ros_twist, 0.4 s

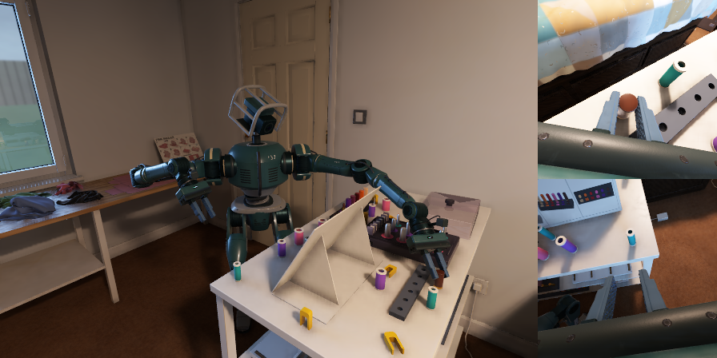R 486 -204 183, 44 45 -77, 71 -70 -1, 33. L 730 499 51, 74 1 -67, 0 -100 -2, 23. Base. Camera 1443 -64 603, -95 8 -30, 9 100 -3

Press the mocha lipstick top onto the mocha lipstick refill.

right_twist: {linear: {x: 0.000, y: 0.000, z: 0.000}, angular: {x: 0.00, y: 0.00, z: 0.00}}
right_gripper: {position: 0.033}
left_twist: {linear: {x: -0.153, y: -0.028, z: 0.104}, angular: {x: -0.13, y: -0.09, z: -0.54}}
left_gripper: {position: 0.013}
cmd_vel: {linear: {x: 0.000, y: 0.000}, angular: {z: 0.000}}
